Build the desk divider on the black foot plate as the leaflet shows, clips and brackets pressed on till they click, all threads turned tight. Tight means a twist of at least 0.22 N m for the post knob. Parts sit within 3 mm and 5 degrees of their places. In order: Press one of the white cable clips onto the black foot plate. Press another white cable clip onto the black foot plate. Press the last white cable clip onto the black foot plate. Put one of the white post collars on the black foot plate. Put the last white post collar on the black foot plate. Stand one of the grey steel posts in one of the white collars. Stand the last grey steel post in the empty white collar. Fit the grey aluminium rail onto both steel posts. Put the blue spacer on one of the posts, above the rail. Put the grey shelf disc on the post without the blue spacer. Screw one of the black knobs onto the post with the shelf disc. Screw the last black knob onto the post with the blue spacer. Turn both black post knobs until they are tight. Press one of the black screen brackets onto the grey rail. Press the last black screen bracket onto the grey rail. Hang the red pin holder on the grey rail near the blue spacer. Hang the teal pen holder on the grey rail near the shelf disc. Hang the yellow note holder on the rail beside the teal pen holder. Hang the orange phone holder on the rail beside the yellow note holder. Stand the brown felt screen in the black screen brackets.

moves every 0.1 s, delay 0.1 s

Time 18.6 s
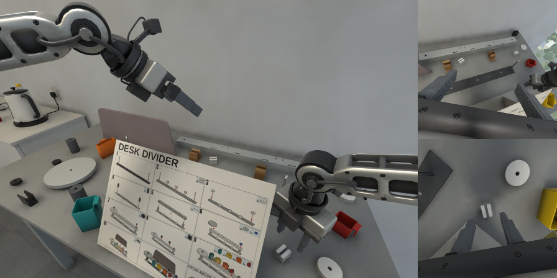C531 R550607315501600500554500416046e598525268 L486534354557569544561500421110e393510295 E523530

R499501500
R500500500500500501500
hold
hold
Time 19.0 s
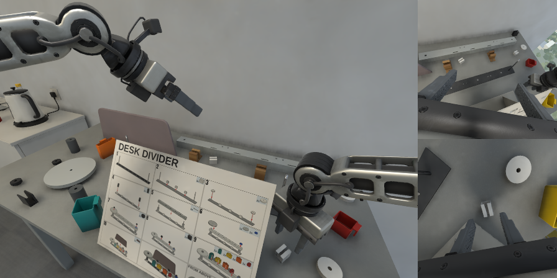C531 R549608315500600500553500415046e597526269 L486534354557569544561500420110e393510295 E523530

R500504500
R500509500
R501517500
R501522500500500499500
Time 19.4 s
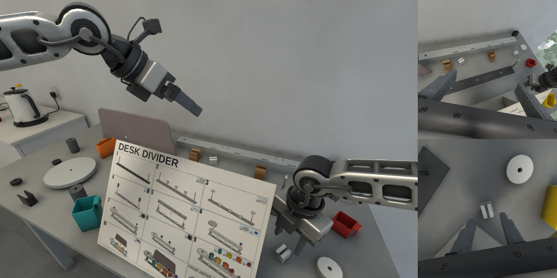C531 R549611315499600500553500415046e597527269 L486534354557569544561500421110e393510295 E523530

R500521500
R500518501
R500517500
R500516500
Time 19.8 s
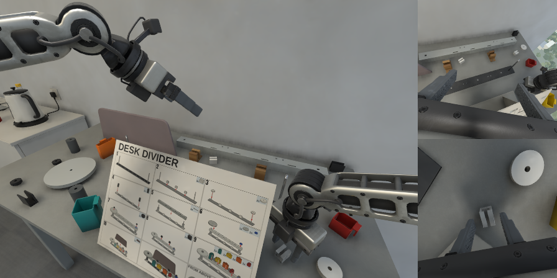C531 R549620316500600500553500415046e596532271 L486534354557569544561500421110e393510295 E523530

R500513500
R500510500
R500505500
hold
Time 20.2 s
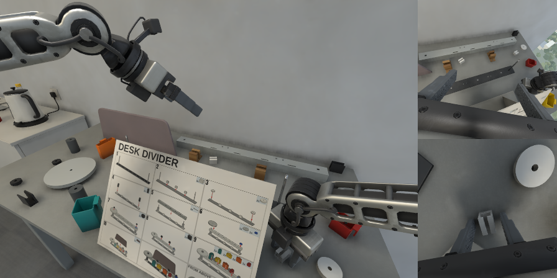C531 R549625316500600500553500415046e595536271 L486534354557569544561500421110e393510295 E523530

R500500500
hold
R500500500500500500469
hold
hold
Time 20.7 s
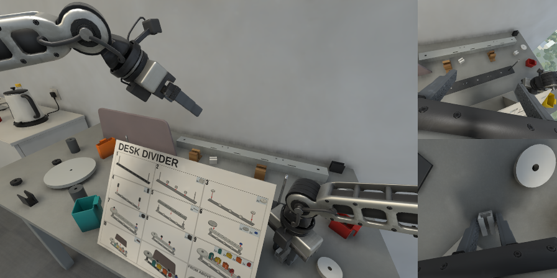C531 R549625316500600500553500415023e595536271 L486534354557569544561500420110e393510295 E523530

hold
R500499500
R500496500
R500490500500500500490
R500483500
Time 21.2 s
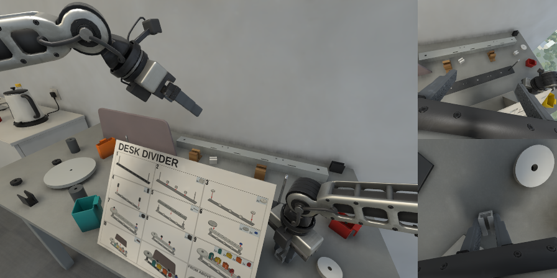C531 R549624315500600500553500415023e595536271 L486534354557570544561500420110e393510295 E523530

R500479500
R500481500
R501487500
R500494500
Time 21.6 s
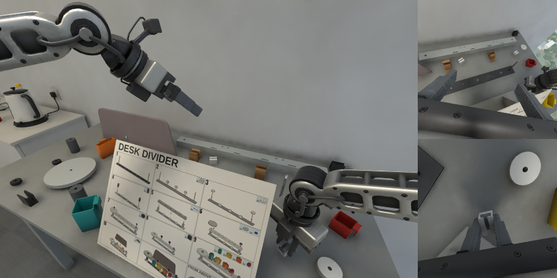C531 R549616316501600500553500415023e596531270 L486534354557569544561500420110e393510295 E523530

hold
R500500500
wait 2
R501497497500499500500
R503493494
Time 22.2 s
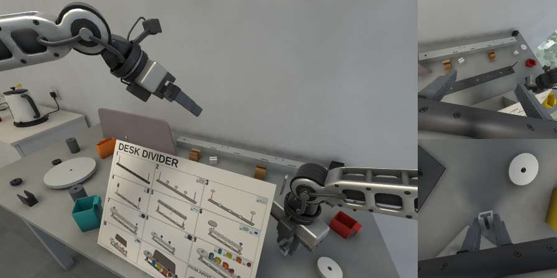C531 R549615315500600500553500415023e597531270 L486534354557569544561500421110e393510295 E523530

R506485489500499500500
R508479483500498500500e514482486
R511472476499497500500e518477480
R514467472499497500500
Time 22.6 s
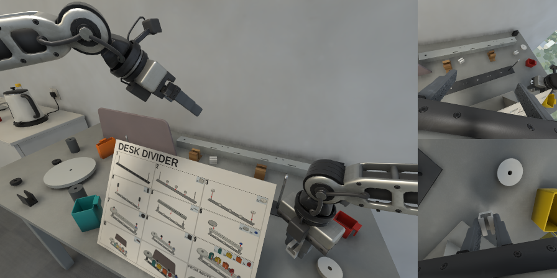C531 R552607309500600500555500417023e601525266 L486534354557570543561500421110e393510295 E523530

R515463470500497500500
R515463469500496500500
R514463469499496500500
R515463469499496500500
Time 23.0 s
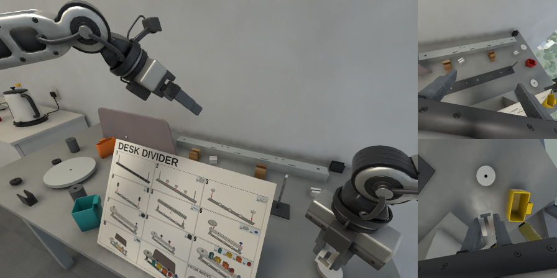C531 R558591296500600501560501420023e610516253 L486534354557569544561500420110e393510295 E523530

R515462468499497500500
R515462468499497500500
R515463469499496500500
R515463469499496500500e510491460
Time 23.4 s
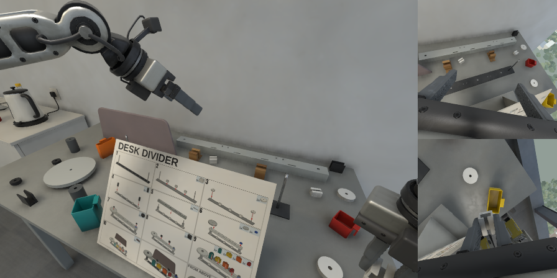C531 R565575283500600500563500423023e617510237 L486534354557569544561500420110e393510295 E523530

R515463469500497500500
R514464471500497500500
R512469475499497500500
R510475480499497500500
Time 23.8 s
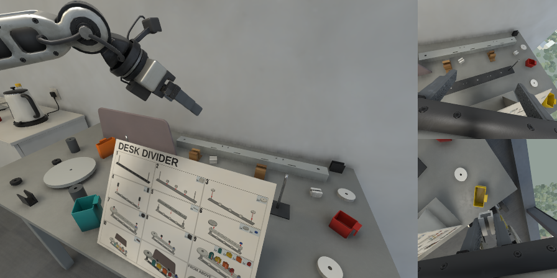C531 R571559270500600501567501426023e621508220 L486534354557569544561500420110e393510295 E523530

R507483486
R504490492
R502496496
hold
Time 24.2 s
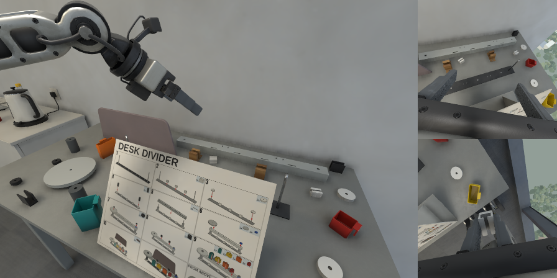C531 R574553264500600500569500427023e622509212 L486534354557569544561500420110e393510295 E523530

hold
hold
B500500502
B500500507
B500500514
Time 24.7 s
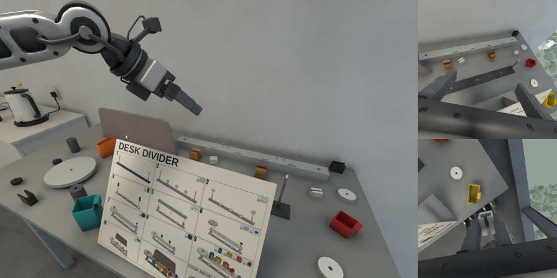C531 R574553264500600500569500427023e622509212 L486534354557570544561500421110e393510295 E523530

B500500521
L499500500 B500500528
R500500501 B500500535
R500500501500499500500 B500500542
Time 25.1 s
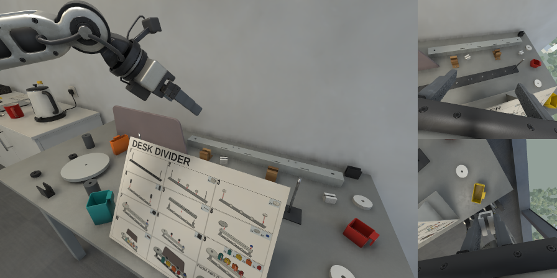C531 R574553264500600500569500427023e622509210 L485534354557570544561500421110e394510296 E523530

B500500548
L499500500 B500500554
R499499500 B500500560
B500500565
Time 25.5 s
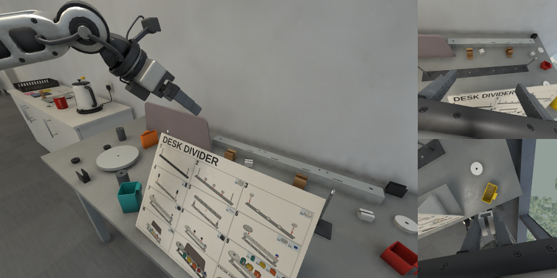C531 R574553264500600500569500428023e622509209 L485534354557569544561500421110e394510297 E523530

B500500569
B500500573
B500500576
B500500579
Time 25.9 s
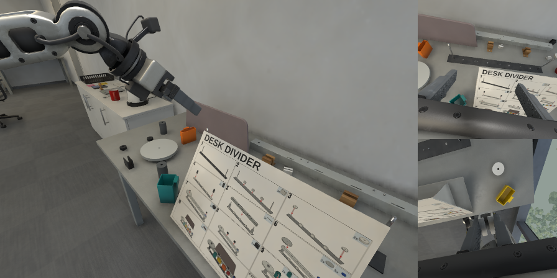C531 R574553264500600500569500428023e622509209 L485534354557569544561500420110e395510298 E523530

B500500581
B500500583
L499500500 B500500584
B500500584
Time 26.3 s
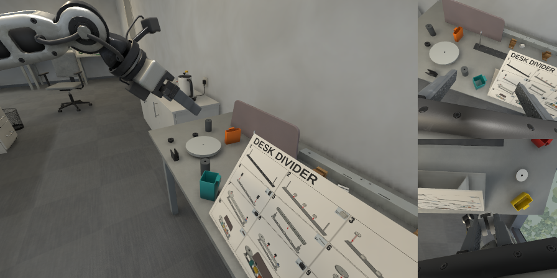C531 R574553264500600500569500428023e622509208 L485534354557569544561500420110e395510298 E523530

B500500583
B500500582
B500500581
B500500578
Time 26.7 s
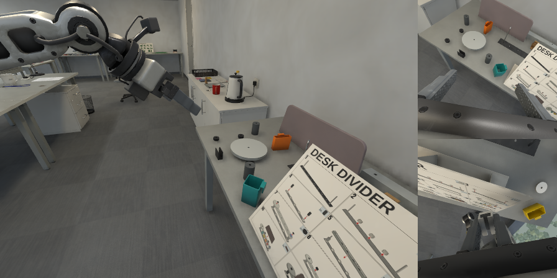C531 R574553264500600500569500428023e622509208 L485534354557569544561500420110e395511298 E523530

B500500575
L501500500 B500500572
B500500568
B500500563
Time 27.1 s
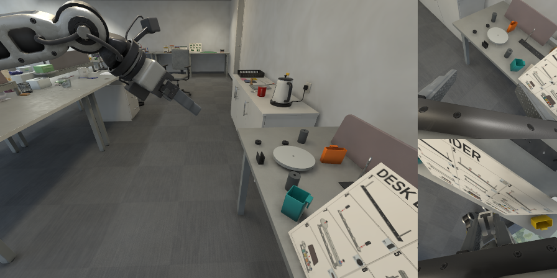C531 R574553264500600500569500428023e622509209 L485534354557569544561500420110e394510297 E523530

B500500558
B500500552
B500500546
L501500500 B500500540
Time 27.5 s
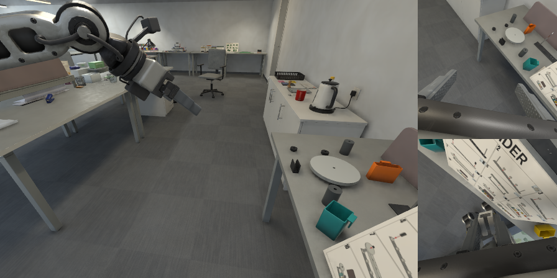C531 R574553264500600500569500428023e622509210 L485534354557569544561500420110e394510297 E523530

B500500533
B500500526
B500500519
L501500500 B500500512
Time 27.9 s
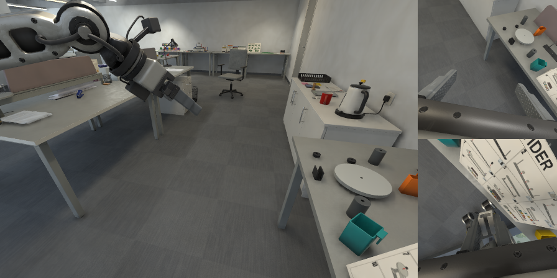C531 R574553264500600500569500428023e622509211 L485534354557569544561500420110e393510296 E523530

R501500499 B501500505
L501500500 B508500501
B521500500
B536500500
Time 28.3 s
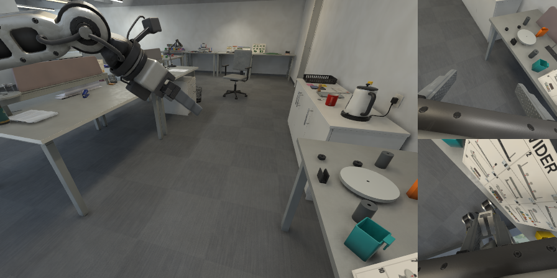C530 R574553264500600501569500428023e622509211 L486534354557569544561500420110e393510295 E523530

B548500500
B556500500
B559500500
B557500500
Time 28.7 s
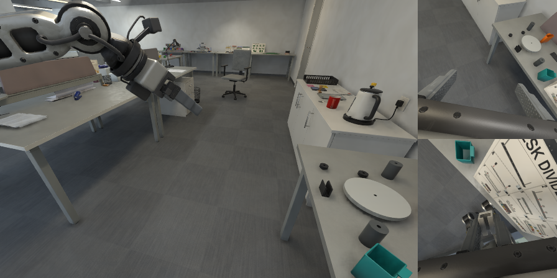C531 R574553264500600500569500428023e621509209 L486534354557569544561500421110e391510292 E523530

B551500500
B541500500
B529500500
B514500501
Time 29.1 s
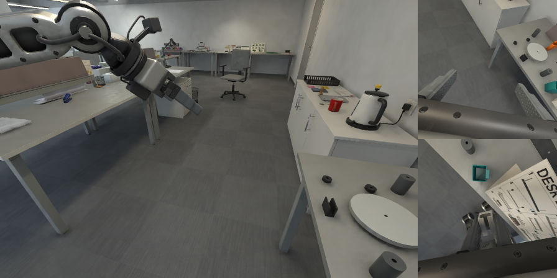C531 R574553264500600500569500428023e621509210 L486534354557570543561500421110e392510293 E523530

B503500508
B498500523
R499500500 B498500538
L499501501 B500500544
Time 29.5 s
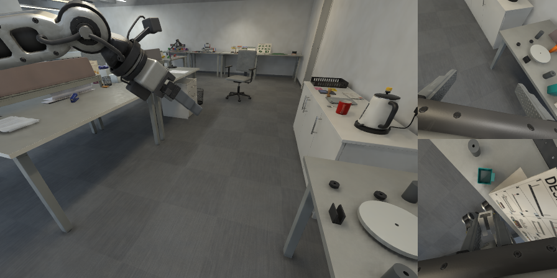C530 R574553264500600500569500428023e622509210 L486534354557570544561500420110e394510297 E523530

L499500500 B501500538
B501500521
hold
R501500499 L502500500
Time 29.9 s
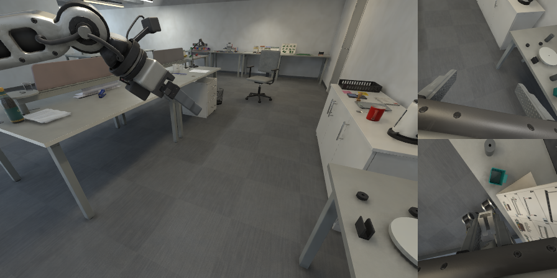C531 R574553264500600500569500428023e622509212 L485534354557569544561500420110e393510295 E523530

hold
hold
hold
E497500
E483501
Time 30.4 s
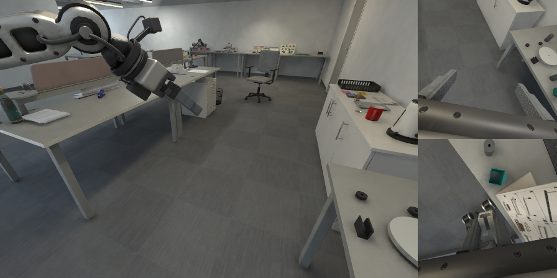C531 R574553264500600500569500428023e622509212 L486534354557570544561500421110e393510295 E523530

E460503
E430506
E400508
E374510
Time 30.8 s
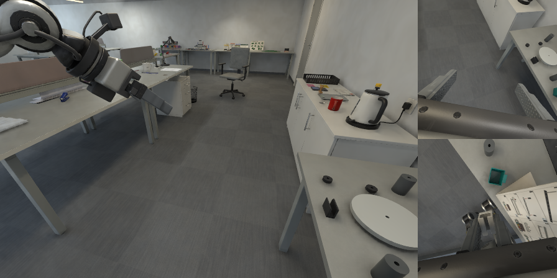C531 R566553278500600500582500443023e623509236 L462533349548570554575500433110e382510274 E512531

E354511
E341512
E336513
E338513
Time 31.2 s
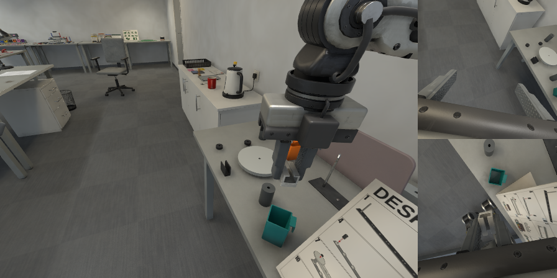C534 R525552308500600500600500502023e596508307 L399533305507570572599500490110e379509197 E476534

E348512
E364510
E388508
E417506
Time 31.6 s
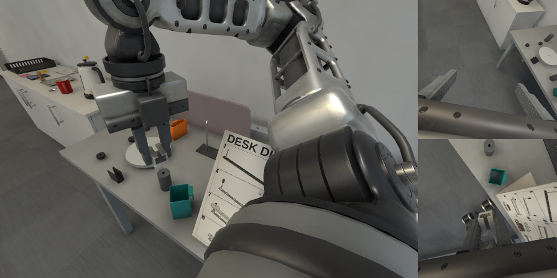C537 R473551308500600500579500562023e530507350 L374531229463569561585500552110e423508131 E439537

E449504
hold
hold
hold
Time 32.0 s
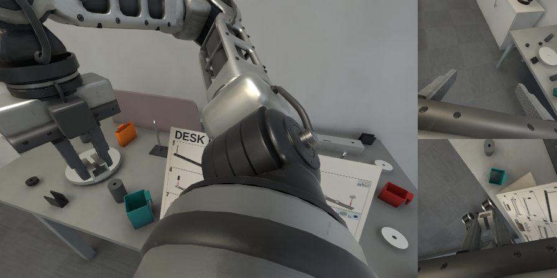C538 R456550300500600500563500578023e502507354 L378531201450569551571500570110e448507116 E425538

hold
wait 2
R498504502500499500500
R496509505499498500500
R492517510498497500500
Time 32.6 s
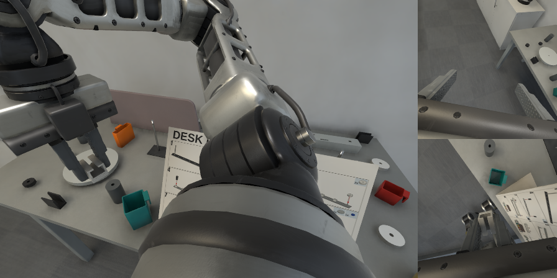C538 R455551300500600500561500579023e501507355 L378531200449569551571500571110e449507116 E425538

R488524515498496501500
R485531522498494501500
R484535529498493502500
R486535536498493503500
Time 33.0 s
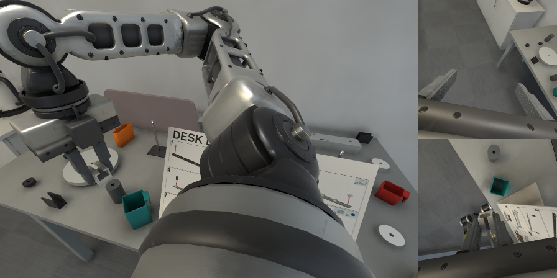C538 R449563308499600496555503583023e503514357 L378531200449569551571500571110e449507116 E425538

R490533540499493503500
R495532543500494503500
R500531544501496503500
R506531542501496503500
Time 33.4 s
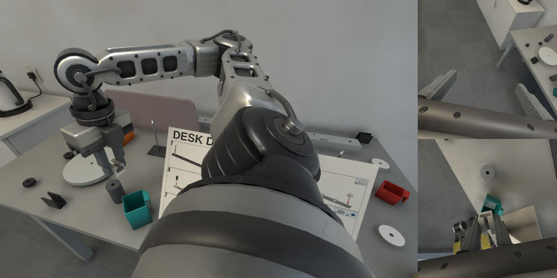C538 R446577325496600494547507588023e512524359 L378531200449569551571500571110e449507116 E425538

R511532540502496503500
R517533538502497502500
R523533535502497501500
R529532531503497500500
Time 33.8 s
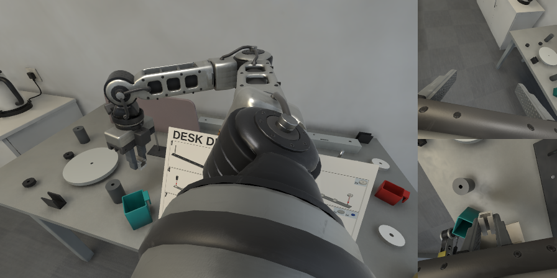C538 R452592342493600496542507590023e525531358 L378531200449569551571500571110e449507116 E425538

R534530527503497499500e534514489
R538528523503497499500e535515487
R541526521503497499500e538515483
R545524518502497499500e538511480
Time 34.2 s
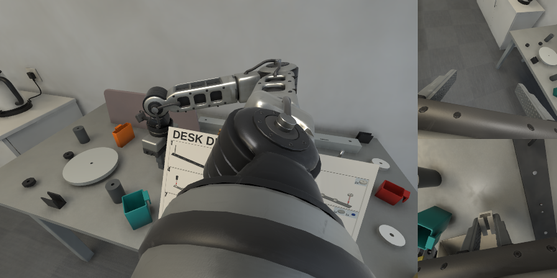C538 R467604354494600500538502593023e539537354 L378531200449570551571500571110e449507116 E425538

R547521515502497499500e538508477
R549517514502497498500e537505475
R550513512501497498500e536504472
R552510510501498498500e533502470
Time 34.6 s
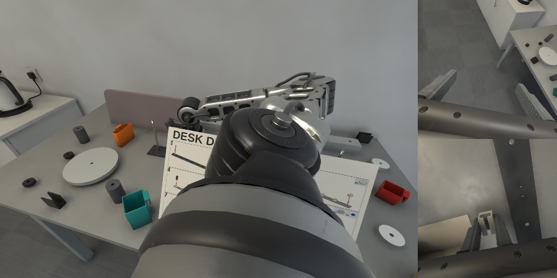C538 R488613360496600502533500594023e556541344 L378531200449570551571500571110e449507116 E425538

R553506509500498498500e532499468
R552502508500497498500e528497468
R551501507499497498500e525495469
R545499505499498498500e518489476
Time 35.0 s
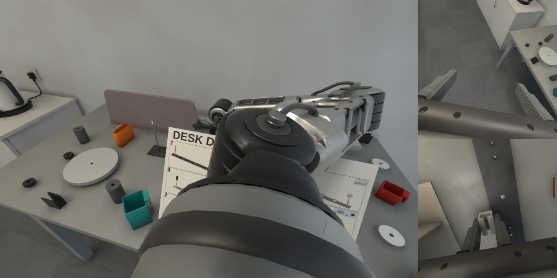C538 R510615364498600502530499595023e570541330 L378531200449569551571500571110e449507116 E425538

R536497504499498499500e512481484
R524498502e506478493
R515499502500499499500e503484497
R507499501
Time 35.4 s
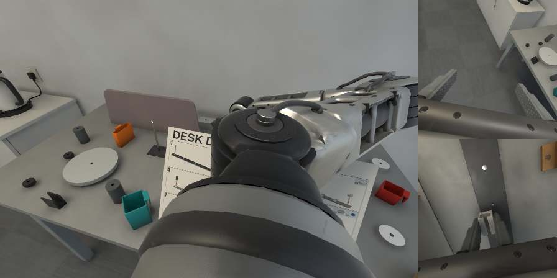C538 R524614365499600501527500596023e576533322 L378531200449570551571500571110e449507116 E425538

hold
hold
hold
R497502503
R495503506
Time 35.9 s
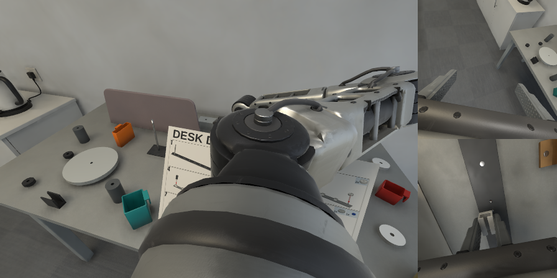C538 R525614366500600501527499596023e576532322 L378530200449569551571500571110e449507116 E425538

R493505509499500500500
R492507510
R494509508
R497510503
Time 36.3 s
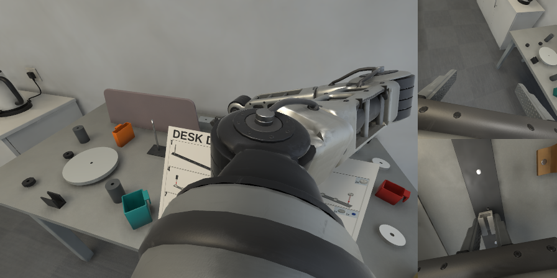C538 R523616369500600500527500596023e574533326 L378531200449570551571500571110e449507116 E425538

R500508501
R500506500
R500504500
hold
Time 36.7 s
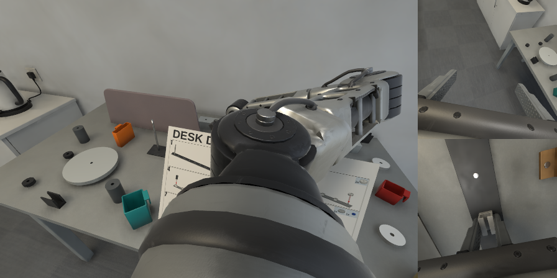C538 R522620370500600500527500596023e572534328 L378531200449569551571500571110e449507116 E425538

hold
R500504500
R500507500
R500511500e499505501
R500515500e499507501
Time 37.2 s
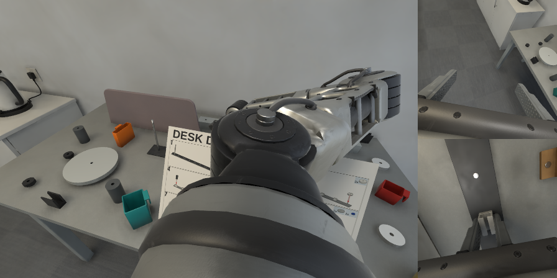C538 R522620371500600500527500596023e572534329 L378531200449569551571500571110e449507116 E425538

R499517500
R499520500
hold
R500503502
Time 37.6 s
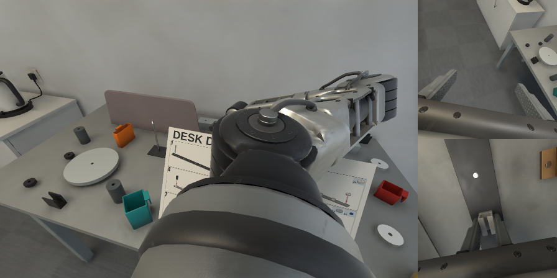C538 R522621371500600500527500596023e572535330 L378532200449569551571500571110e449507117 E425538

hold
hold
hold
L500500501
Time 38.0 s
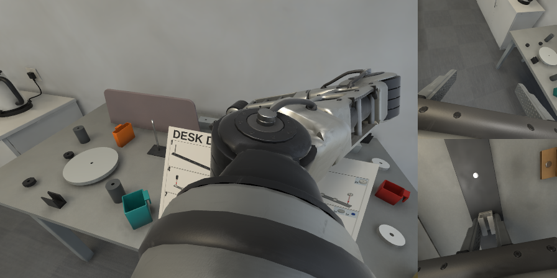C538 R522620370500600500527500596023e572534329 L378531200449569551571500571110e449507116 E425538

R499502502
R500501501
hold
R500499501
R499498501
R499497501
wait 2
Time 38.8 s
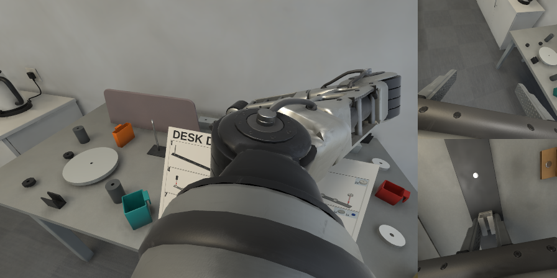C538 R522620370500600500527500596023e572534328 L378531200449570551571500571110e449507116 E425538

R499499501
R499501501500500500515
hold
R500502502
hold
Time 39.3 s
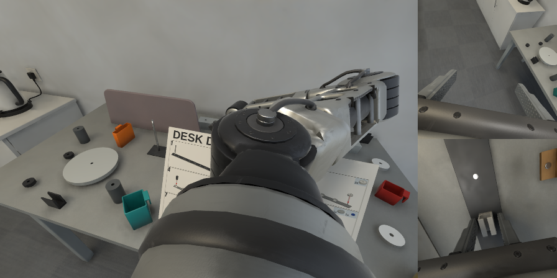C538 R522621370500600500527500596038e572534329 L378531200449570551571500571110e449507116 E425538

R501499500
R501495500
R500489500e503499496
R500480500e505498493
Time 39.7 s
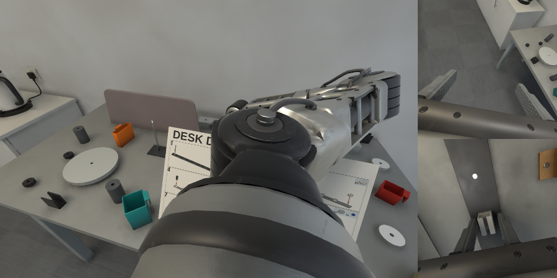C538 R522619370500600500527500596038e572534328 L378531200449570551571500571110e449507116 E425538

R500474500
R500477500
R500485499
R500493500
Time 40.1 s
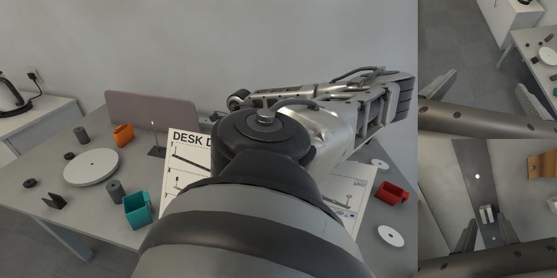C538 R522611371500600500527500596038e574533326 L378532200449569551571500571110e449508116 E425538

R500498500
hold
hold
R502500504500499500500
R504499510500497500500
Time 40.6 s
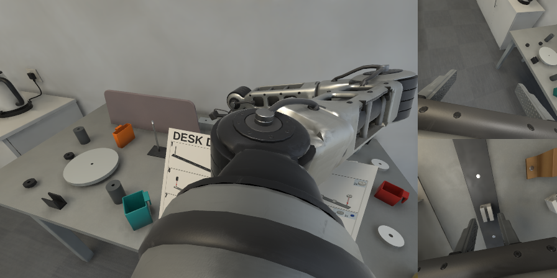C538 R522609370500600500527500596038e574532326 L378532200449570551571500571110e449508116 E425538

R507498519500494500500
R510498527500492500508e494503509
R514497535500489500500e492505511
R517496542500487500500e489506514
